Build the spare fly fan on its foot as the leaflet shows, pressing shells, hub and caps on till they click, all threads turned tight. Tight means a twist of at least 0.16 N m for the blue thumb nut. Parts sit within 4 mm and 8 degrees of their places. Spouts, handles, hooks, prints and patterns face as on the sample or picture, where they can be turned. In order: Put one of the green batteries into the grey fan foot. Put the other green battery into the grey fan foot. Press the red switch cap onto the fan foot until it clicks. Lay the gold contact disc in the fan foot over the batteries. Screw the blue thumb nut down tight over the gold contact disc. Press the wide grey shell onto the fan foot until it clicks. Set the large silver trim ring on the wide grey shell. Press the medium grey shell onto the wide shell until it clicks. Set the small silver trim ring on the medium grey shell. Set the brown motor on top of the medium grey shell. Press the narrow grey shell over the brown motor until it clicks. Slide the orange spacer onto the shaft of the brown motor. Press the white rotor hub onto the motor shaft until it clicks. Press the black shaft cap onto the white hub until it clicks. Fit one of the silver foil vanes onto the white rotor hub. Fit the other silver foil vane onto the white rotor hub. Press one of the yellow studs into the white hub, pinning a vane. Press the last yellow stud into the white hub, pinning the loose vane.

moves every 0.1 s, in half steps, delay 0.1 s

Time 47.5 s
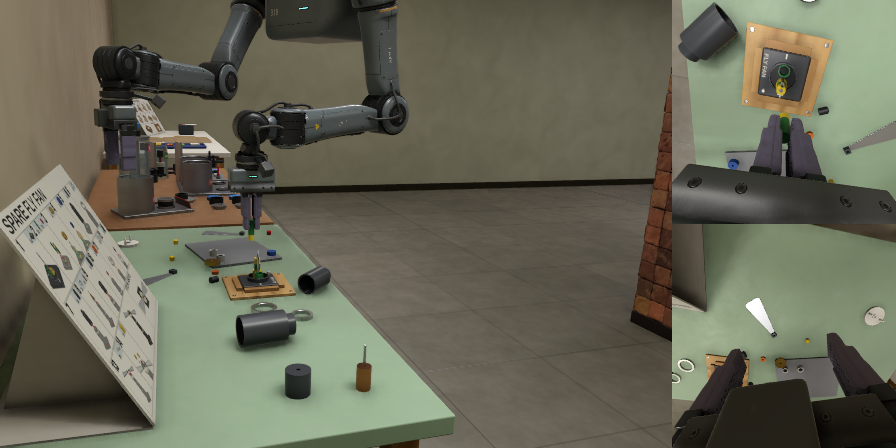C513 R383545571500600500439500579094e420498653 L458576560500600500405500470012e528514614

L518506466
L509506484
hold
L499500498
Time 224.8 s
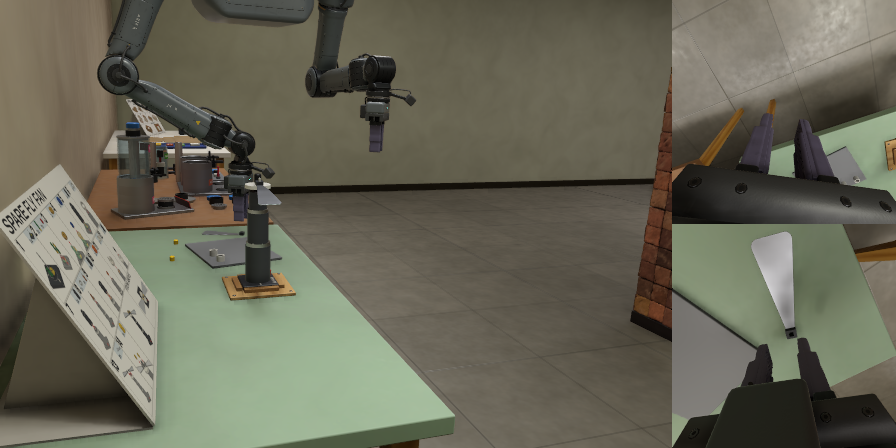C513 R434596668500600500510500599031e362496636 L529542658500600501474501403027e489496738

hold
hold
R500500500500500500500
hold
hold
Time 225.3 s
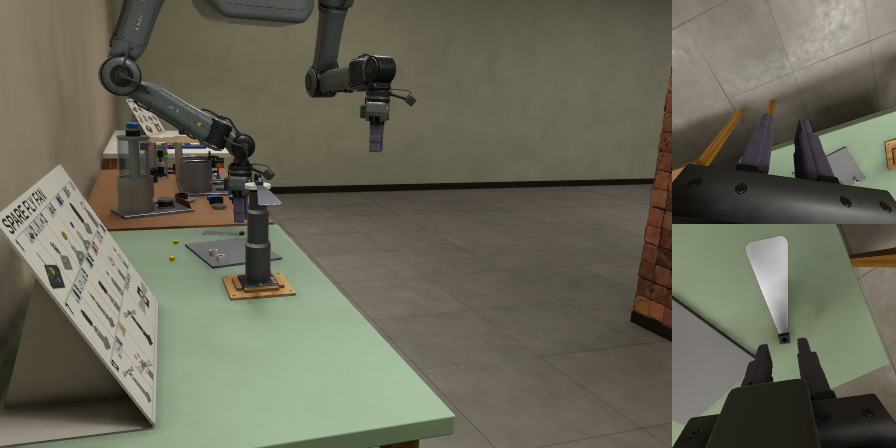C513 R434597669500600500509500600031e363497636 L529542658500600500474500403027e489496738

R500506500
R500514500
R502526499
R502534499
R502534499
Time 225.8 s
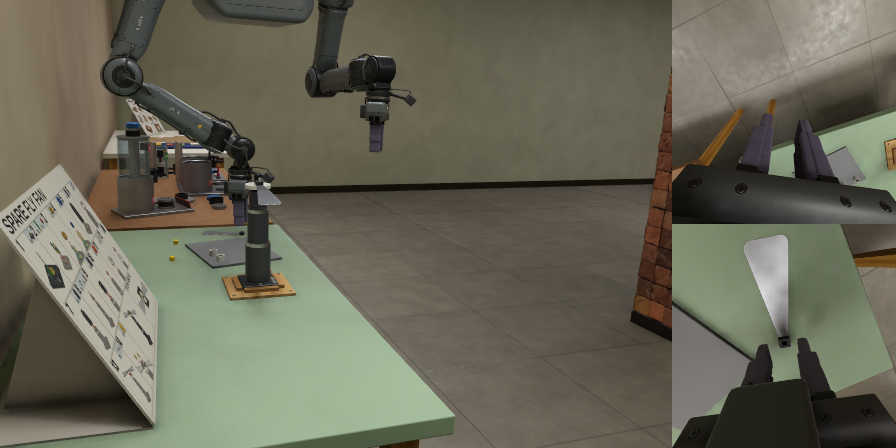C513 R434600669500600500509500600031e364497636 L529542658500600500474500403027e489496738

R500528500
R500518500
R500510500
hold
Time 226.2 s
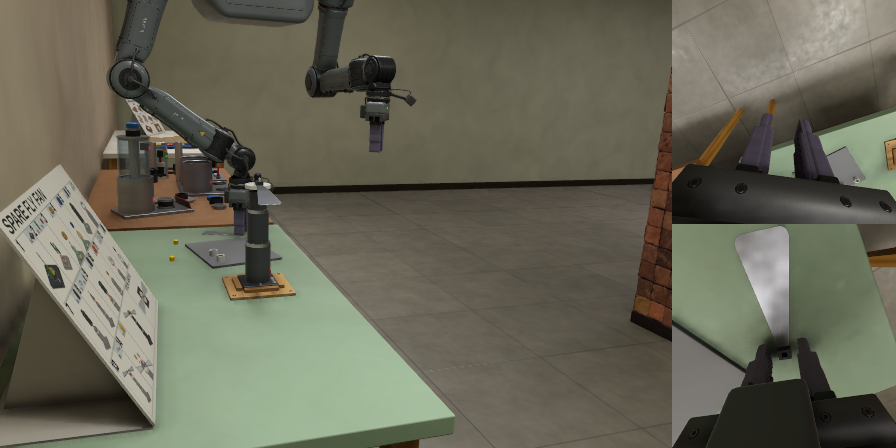C513 R434606669500600500509500600031e367499637 L529542658500600500474500403027e489496738

hold
hold
R500500500500500500469
hold
hold
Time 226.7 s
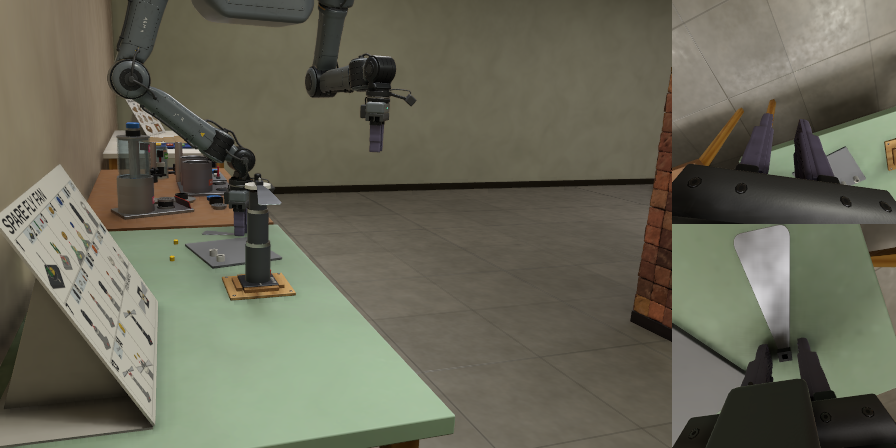C513 R434607669500600500509500600024e368499637 L529542658500600500474500403027e489496738

hold
hold
hold
R500496500
R500492500
